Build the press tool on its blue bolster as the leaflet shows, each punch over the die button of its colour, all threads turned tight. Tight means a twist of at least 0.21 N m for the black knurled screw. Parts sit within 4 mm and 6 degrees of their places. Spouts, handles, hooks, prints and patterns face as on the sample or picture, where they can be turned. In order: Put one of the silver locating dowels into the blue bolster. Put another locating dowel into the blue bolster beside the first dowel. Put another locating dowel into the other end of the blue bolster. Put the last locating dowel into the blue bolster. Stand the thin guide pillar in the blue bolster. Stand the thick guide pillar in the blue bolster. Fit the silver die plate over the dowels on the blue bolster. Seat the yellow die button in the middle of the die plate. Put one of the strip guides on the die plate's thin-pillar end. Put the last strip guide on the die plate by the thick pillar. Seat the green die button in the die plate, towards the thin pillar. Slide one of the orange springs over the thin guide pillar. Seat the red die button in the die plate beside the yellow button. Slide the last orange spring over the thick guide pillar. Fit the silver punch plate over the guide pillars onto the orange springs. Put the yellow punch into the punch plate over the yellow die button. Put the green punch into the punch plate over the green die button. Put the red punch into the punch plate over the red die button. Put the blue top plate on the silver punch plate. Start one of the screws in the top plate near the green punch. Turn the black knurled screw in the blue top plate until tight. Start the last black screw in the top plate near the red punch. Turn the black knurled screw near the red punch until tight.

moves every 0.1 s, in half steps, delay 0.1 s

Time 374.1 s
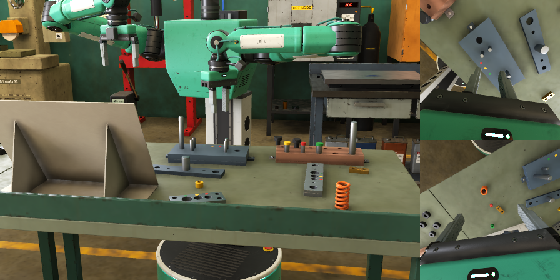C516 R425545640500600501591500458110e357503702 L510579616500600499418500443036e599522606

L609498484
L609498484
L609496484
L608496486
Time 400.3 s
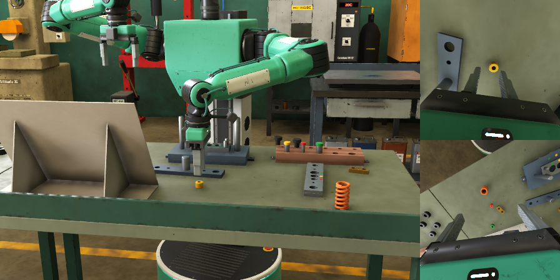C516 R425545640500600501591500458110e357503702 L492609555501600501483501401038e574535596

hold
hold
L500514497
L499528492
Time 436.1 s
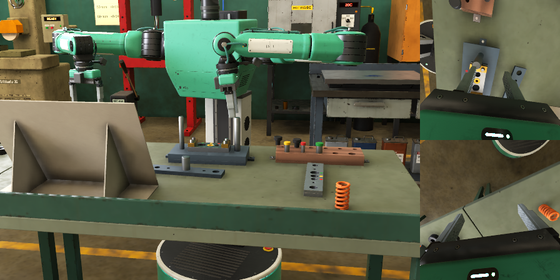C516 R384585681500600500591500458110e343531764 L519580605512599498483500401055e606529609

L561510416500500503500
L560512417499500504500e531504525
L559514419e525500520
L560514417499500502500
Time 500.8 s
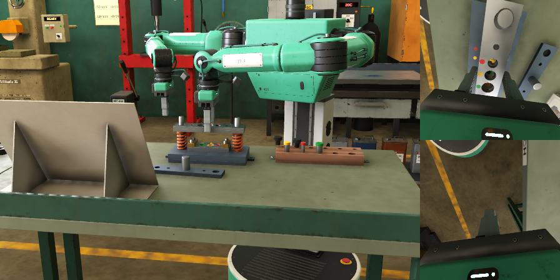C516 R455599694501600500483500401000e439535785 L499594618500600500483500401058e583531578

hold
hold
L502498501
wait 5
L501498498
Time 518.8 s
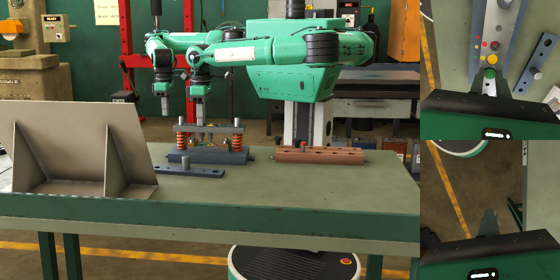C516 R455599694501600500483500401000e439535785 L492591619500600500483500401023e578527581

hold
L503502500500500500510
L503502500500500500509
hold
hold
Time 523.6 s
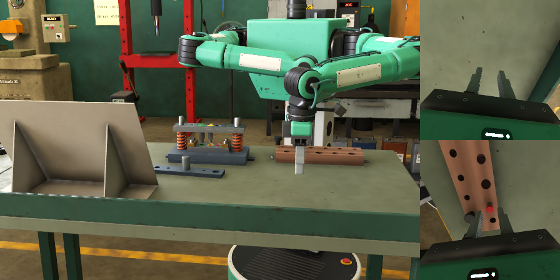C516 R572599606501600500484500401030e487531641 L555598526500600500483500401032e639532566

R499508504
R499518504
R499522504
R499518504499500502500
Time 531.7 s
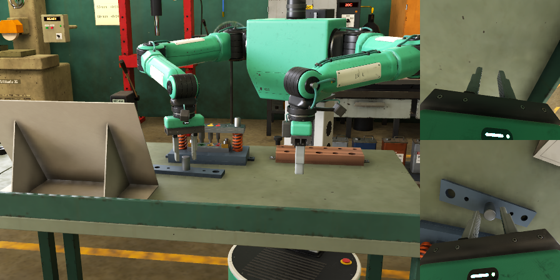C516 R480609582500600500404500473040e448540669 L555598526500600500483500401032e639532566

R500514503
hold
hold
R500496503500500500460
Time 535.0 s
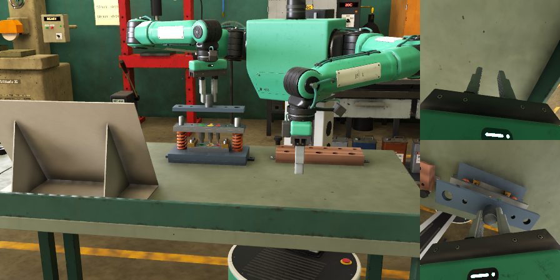C516 R498572617500600500407500464024e437520688 L555598526500600500483500401032e639532566

R502516504
R500510503
R500504503
hold
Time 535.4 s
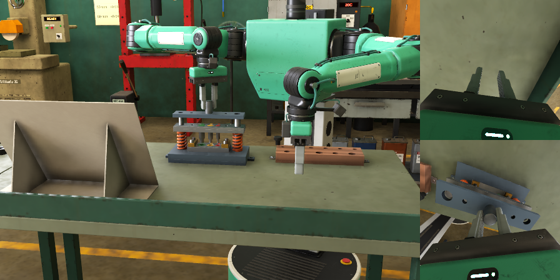C516 R498577617500600500406500465024e437522688 L555598526500600500483500401032e639532566

R502494504
hold
hold
R502500501
R502508501
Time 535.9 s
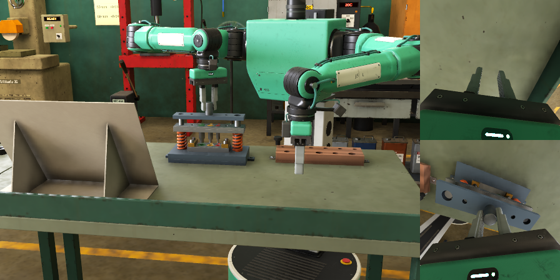C516 R498578618500600500406500465024e437523688 L555598526500600500483500401032e639532566

R500512503
R500514503
R500510503
R500506503
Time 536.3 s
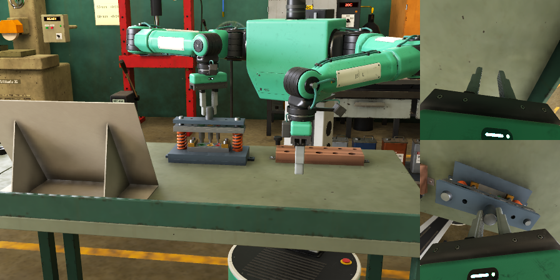C516 R498583617500600500406500465024e437525687 L555598526500600500483500401032e639532566

hold
hold
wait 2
R500500503500500500510
R500500503500500500508
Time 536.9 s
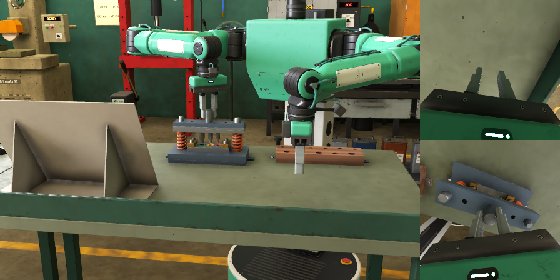C516 R498584617500600500406500465024e437526687 L555598526500600500483500401032e639532566

hold
hold
hold
hold
hold
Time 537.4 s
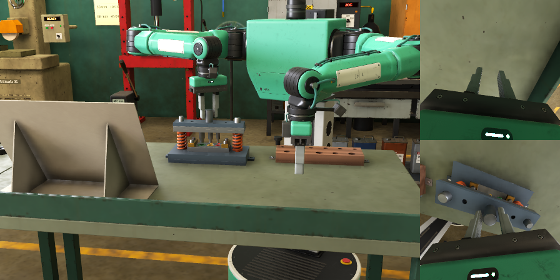C516 R498584617500600500406500465032e437526687 L555598526500600500483500401032e639532566

R502488504
R502474504
R508458503498496499500
R516450505498490499500
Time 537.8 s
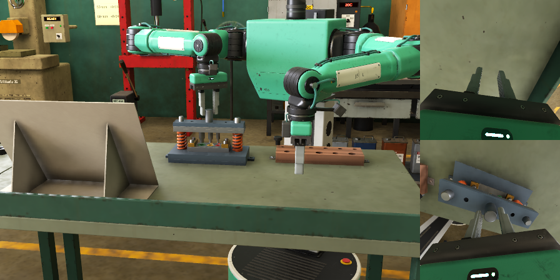C516 R498581618501600500406500465032e437525687 L555598526500600500483500401032e639532566

R537462508500476500500
R561482513502460501508e520488465
R581500513500448500500e530492452
R594514516500440500500e537502443
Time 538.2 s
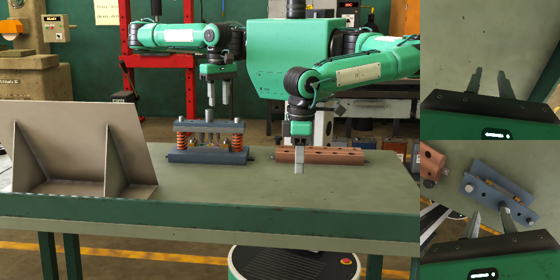C516 R508574619501600500417501444040e439521683 L555598526500600500483500401032e639532566

R596526517499436502500e540516440
R593532517499438502500
R590538518500440500500
R590544518500440500500
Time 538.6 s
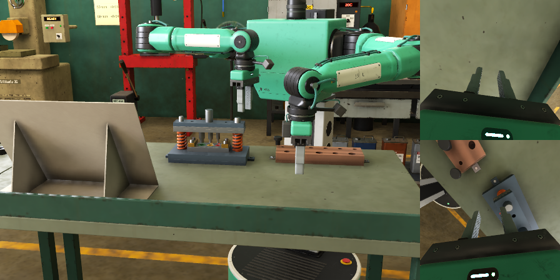C516 R530581622500600500452500412040e448523670 L555598526500600500483500401032e639532566

R587550515498444499500
R583552514498446499500
R573548514500452500500
R559542513500462500500
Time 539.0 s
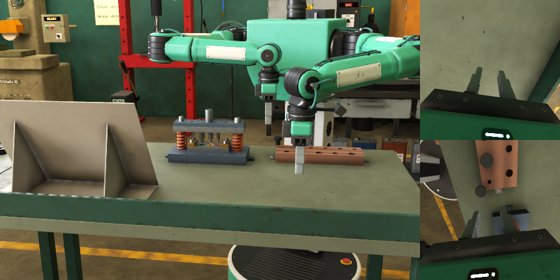C516 R549592625500600500494500400040e460530657 L555598526500600500483500401032e639532566

R537534508500476500500
R513526505498490499500
R502512504
hold
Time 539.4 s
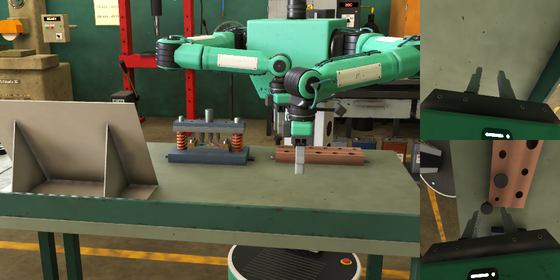C516 R555599626500600499509499400040e467535652 L555598526500600500483500401032e639532566

R500498503500500500500
hold
R500500503
R499510507
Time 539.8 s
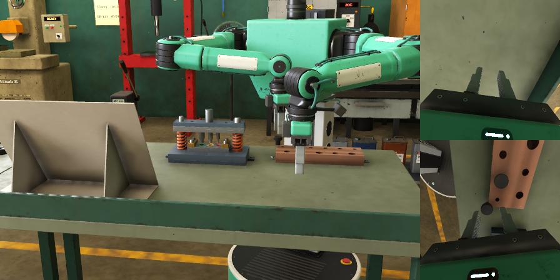C516 R556599626500600499509499400040e467535652 L555598526500600500483500401032e639532566

R497524513501500498500
R499530512
R498526506
R499516504
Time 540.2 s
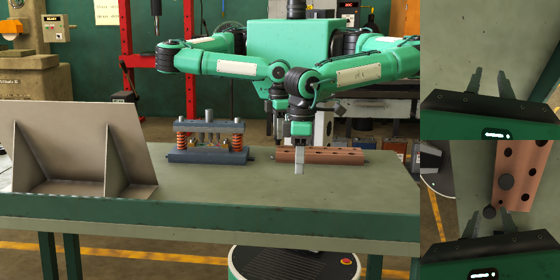C516 R555605628501600500509500400040e467538652 L555598526500600500483500401032e639532566

hold
hold
R499498502500500500460
hold
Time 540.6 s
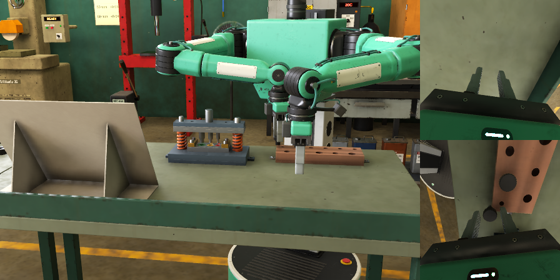C516 R555606628501600500509500400040e467539652 L555598526500600500483500401032e639532566

hold
hold
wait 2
R500484503
R499470502499498502500
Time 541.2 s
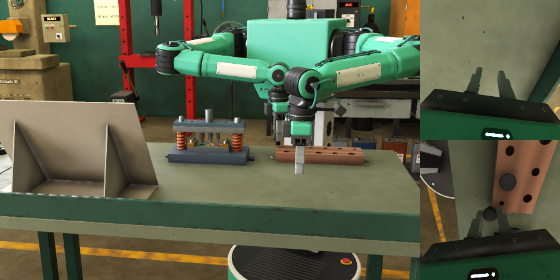C516 R555606628501600501509501400026e467539652 L555598526500600500483500401032e639532566

R493452502499494502500
R482438501500488500500
R456432498500470500500
R432434495500450500500
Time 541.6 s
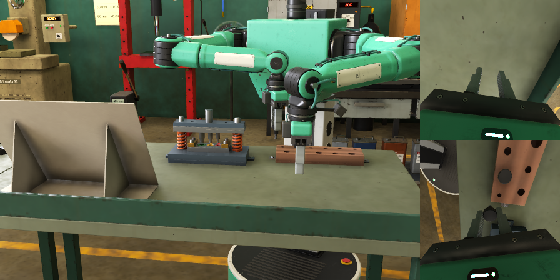C516 R552595627500600501517501401026e465533653 L555598526500600500483500401032e639532566

R418436494500440500500
R414438493500436500500e440468560
R412440492500434500500
R412440492499432502500
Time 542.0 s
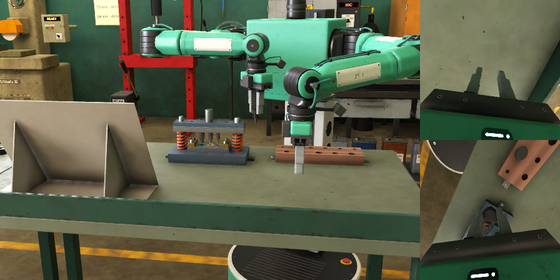C516 R534581625501600500559500420026e453526665 L555598526500600500483500401032e639532566

R407446493499430502500
R405452491502430501500
R402458492502428501500
R401464491500426500500
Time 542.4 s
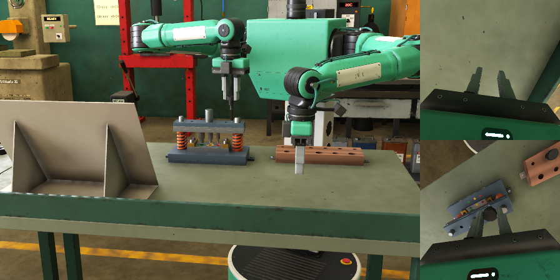C516 R513570623501600501592500461026e442523679 L555598526500600500483500401032e639532566

R401480491499424502500e470504555
R402500492499426502500
R415524492499436502500
R434542494500450500500
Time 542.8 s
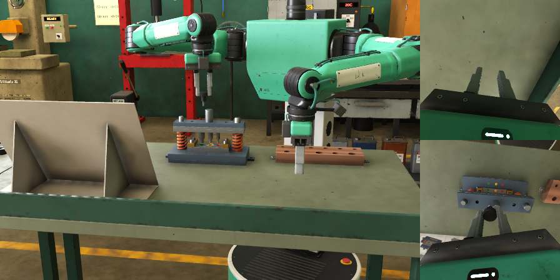C516 R491568621501600501599499515026e435524691 L555598526500600500483500401032e639532566

R462542496500468500500
R486530499499486502500
R499514502
hold
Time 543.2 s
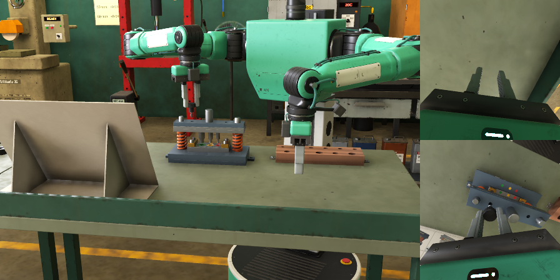C516 R484576620500600501594500535026e432530696 L555598526500600500483500401032e639532566

hold
R500498503
R500500503
R502506501
R503512500
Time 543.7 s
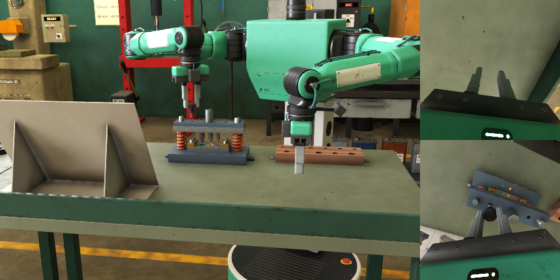C516 R484577620500600501594500535026e432530696 L555598526500600500483500401032e639532566

R503514500
R502514501
R500514503
R500514503
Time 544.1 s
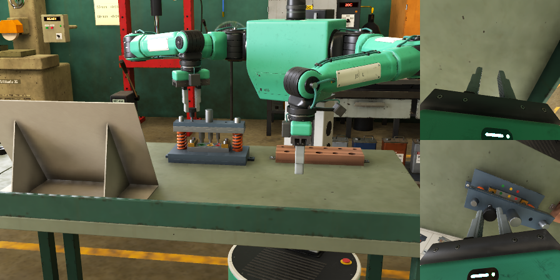C516 R484580619500600501594500535026e432532696 L555598526500600500483500401032e639532566

R500512503
R500510503
R502506501
hold
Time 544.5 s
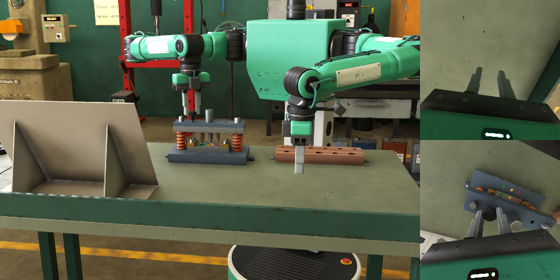C516 R484582620500600501594500535026e432534696 L555598526500600500483500401032e639532566

hold
R502506501500524500500
R502506501500554500500
R502506501500578500500e500500497
R502506501500598500500
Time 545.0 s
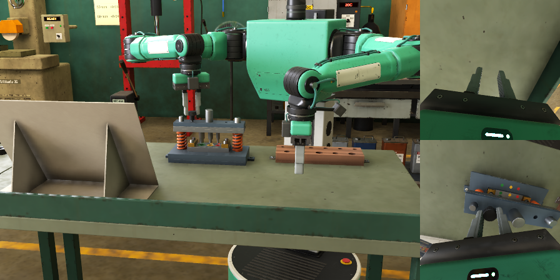C516 R484582620500600501599500516026e432534696 L555598526500600500483500401032e639532566

R502506501500606500500
R502506501500608500500e501500498 Le493502499
R502506501500608500500
R502506501500608500500
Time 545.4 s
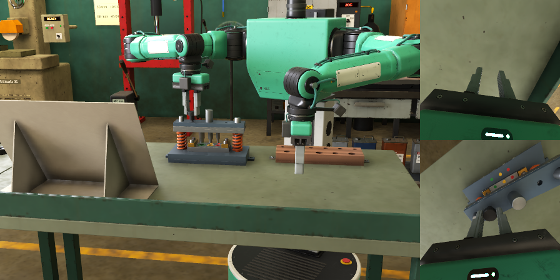C516 R484582620500600500582500443026e432533696 L555598526500600500483500401032e639531566

R502506501500608500500
R502506501500608500500
R502506501500608500500e500496500
R502506501500608500500
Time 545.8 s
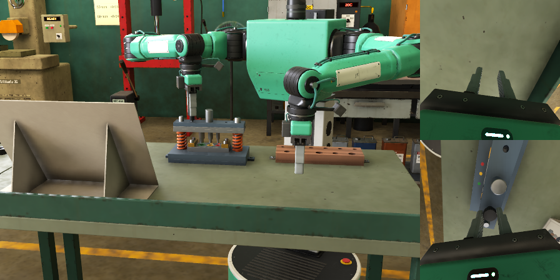C516 R484582620500600500514500401026e432533696 L555598526500600500483500401032e639531566

R502506501500608500500
R502506501500606500500
R502506501501606498500
R502506501500608500500
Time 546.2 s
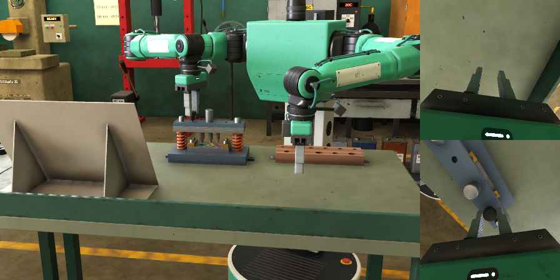C516 R484582620500600500438500421026e432532696 L555598526500600500483500401032e639532566

R502506501500608500500
R502504501498608499500
R502504501500608500500
R502504501501608498500e500496497
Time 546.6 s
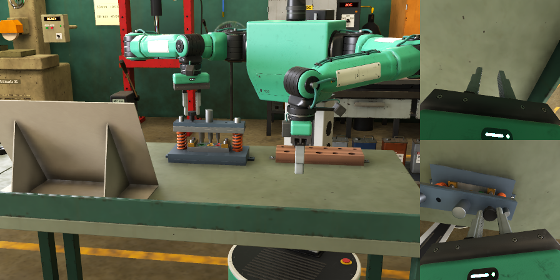C516 R484582620500600500400500491026e432532696 L555598526500600500483500401032e639532566

R502504501500608500500 Le491498498
R502504501500608500500
R502504501498608499500
R502504501500606500500e499496502
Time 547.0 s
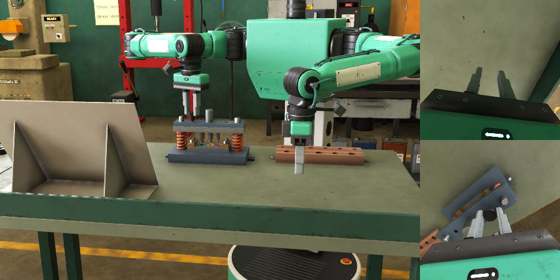C516 R484582620500600501426499567026e432531696 L555598526500600500483500401032e639532566

R502504501500606500500
R502504501498608499500
R502504501498608499500
R502504501500604500500
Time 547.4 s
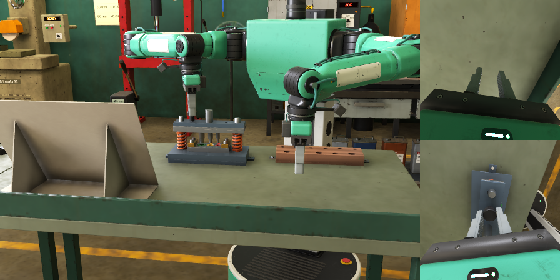C516 R484582620500600501498499600026e432530696 L555598526500600500483500401032e639531566

R502504501500586500500
R502504501500564500510
R502504501500536500508
R502502501498508499500
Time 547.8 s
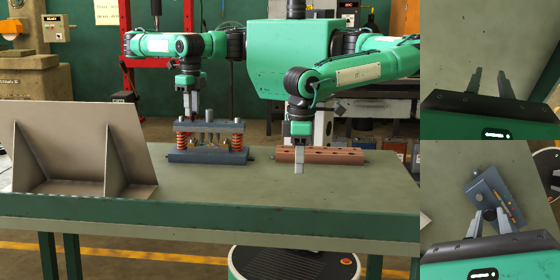C516 R484583620500600501559499581036e432530696 L555598526500600500483500401032e639531566

R500498503498476499500e501496498
R500496503500450500500
R500496503500424500500
R500500503500406500500
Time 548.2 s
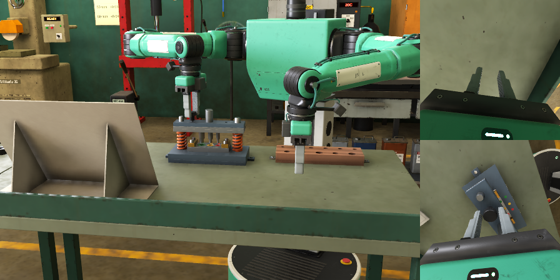C516 R484583620500600501547499588034e432530696 L555598526500600500483500401032e639531566

R499500502500398500500
R500498503498396499500
R502498501498396499500e500498500
R502498501499396502500
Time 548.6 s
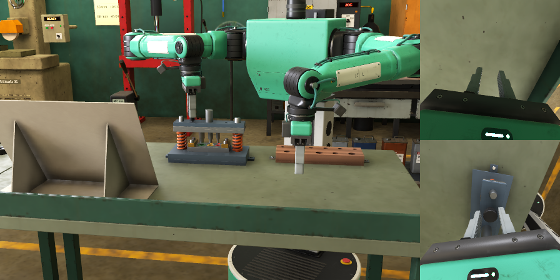C516 R484583620501600501474499596034e432531696 L555598526500600500483500401032e639531566

R502498501499396502500
R500498503500396500500
R500498503500396500500
R500498503498396499500
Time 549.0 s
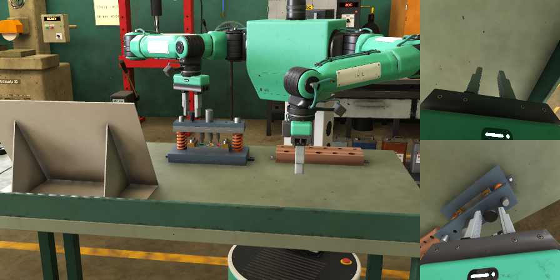C516 R484583620500600501413500549034e432531696 L555598526500600500483500401032e639532566

R500500503498396499500e500500500
R500500503500396500500
R500498503500396500500
R502498501500396500500
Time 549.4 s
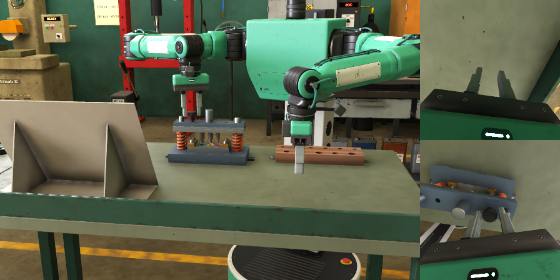C516 R484583620500600501404501471034e432531696 L555598526500600500483500401032e639531566

R499498502499396502500
R500498503500396500500
R500498503500396500500e500498500
R502498501498396499500
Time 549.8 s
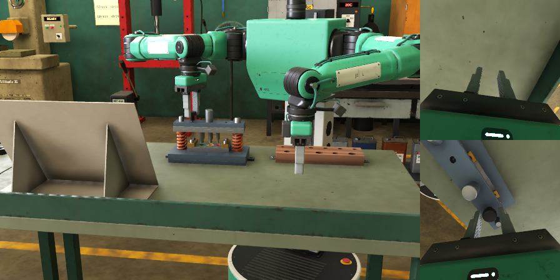C516 R484583620500600501454501411034e432533696 L555598526500600500483500401032e639531566

R502498501500396500500
R500498503500396500500
R500500503500396500500e500502497
R500500503500396500500
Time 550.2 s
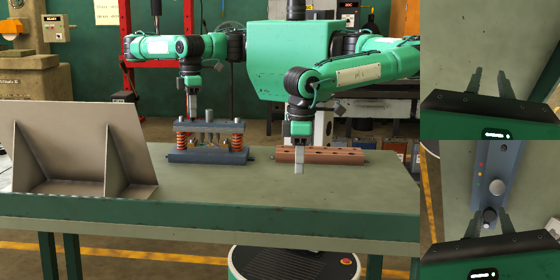C516 R484583620500600501531501405034e432533696 L555598526500600500483500401032e639532566

R502498501500396500500
R500500503500400500500
R500498500498416499500
R500498503500438500500
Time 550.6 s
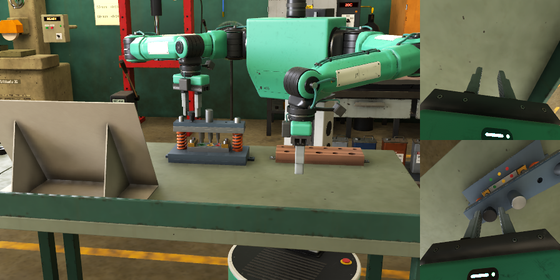C516 R484583620500600501589500455034e432533696 L555598526500600500483500401032e639531566

R500498503500466500500
hold
hold
hold
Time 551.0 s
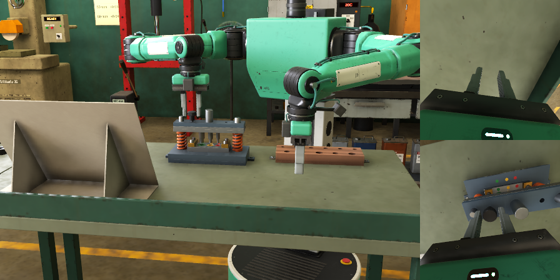C516 R484583620501600501599500483034e432534696 L555598526500600500483500401032e639531566

R500498503499500502466
hold
R500498503500500500500
hold
R500498503500514500500
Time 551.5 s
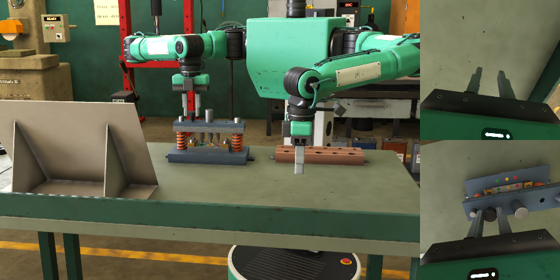C516 R484583620500600500599500483026e432534696 L555598526500600500483500401032e639531566

R500498503500536500500
R500498503500562500500
R500498503500586500500
R500498503500600500500
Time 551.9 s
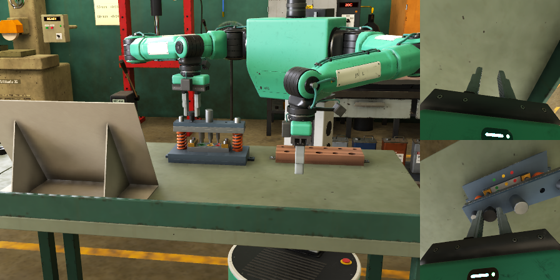C516 R484583620500600500591500458026e432534696 L555598526500600500483500401032e639531566

R502498501500604500500
R503498502500604500500e502494494
R503498502500604500500
R502498501501604498500
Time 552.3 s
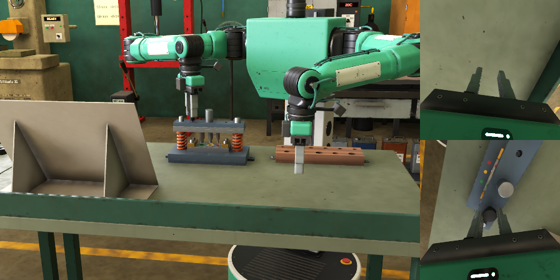C516 R484583620500600500535500406026e432534696 L555598526500600500483500401032e639531566

R502498501501604498500
R502498501500604500500
R502498501500604500500
R502498501500604500500
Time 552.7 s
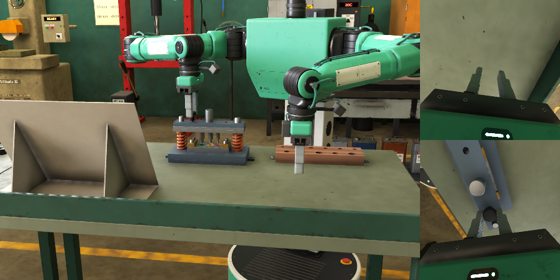C516 R484583620500600500457500410026e432534696 L555598526500600500483500401032e639531566

R502498501500604500500e501494496
R502498501501604498500
R503498500501604498500
R502498501500604500500
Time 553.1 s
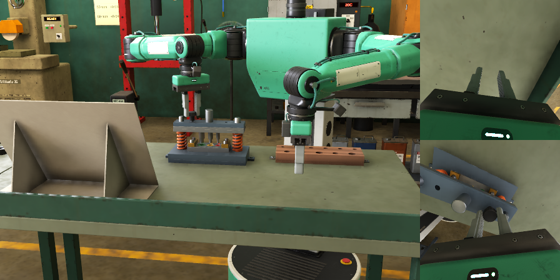C516 R484583620500600500405500467026e432533696 L555598526500600500483500401032e639531566

R502498501500606500500
R500496500498606499500
R500496500498604499500
R500496500500604500500e500496497
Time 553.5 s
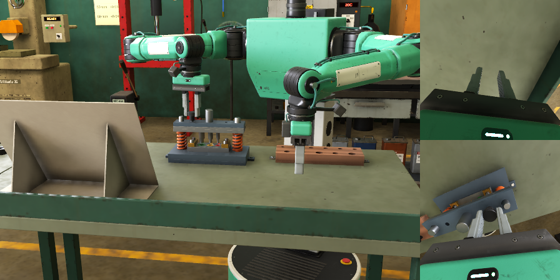C516 R484583620500600501411500545026e432534696 L555598526500600500483500401032e639531566

R500496500500604500500
R500496500500604500500
R500496500500604500500
R500496500500604500500
